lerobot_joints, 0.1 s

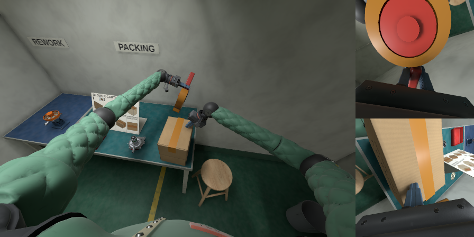R joints 44 38 -62 109 69 -64 67, 703 -14 227, 9 58 -81, 13 80 58, 0. L joints 60 21 -56 59 126 -74 -35, 956 -3 356, -19 -93 -31, 70 9 -71, 22. Torso joints 916. Base. Head 5 46. Camera 147 4 876, 69 6 -72, 8 -100 0
{"right_j1.pos": 44.5, "right_j2.pos": 37.7, "right_j3.pos": -61.9, "right_j4.pos": 109.0, "right_j5.pos": 68.9, "right_j6.pos": -64.0, "right_j7.pos": 67.1, "right_grip.pos": 0, "left_j1.pos": 60.4, "left_j2.pos": 20.8, "left_j3.pos": -56.3, "left_j4.pos": 58.6, "left_j5.pos": 125.8, "left_j6.pos": -74.3, "left_j7.pos": -34.7, "left_grip.pos": 20, "t1.pos": 916.1, "forward.pos": 0.0, "left.pos": 0.0, "turn_left.pos": 0.0, "pan.pos": 4.7, "tilt.pos": 45.8}

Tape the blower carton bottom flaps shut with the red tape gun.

{"right_j1.pos": 44.4, "right_j2.pos": 37.6, "right_j3.pos": -62.2, "right_j4.pos": 108.7, "right_j5.pos": 68.5, "right_j6.pos": -64.2, "right_j7.pos": 67.1, "right_grip.pos": 0, "left_j1.pos": 62.7, "left_j2.pos": 21.6, "left_j3.pos": -61.6, "left_j4.pos": 57.3, "left_j5.pos": 121.0, "left_j6.pos": -75.2, "left_j7.pos": -35.2, "left_grip.pos": 0, "t1.pos": 916.3, "forward.pos": 0.0, "left.pos": 0.0, "turn_left.pos": 0.0, "pan.pos": 4.7, "tilt.pos": 45.8}
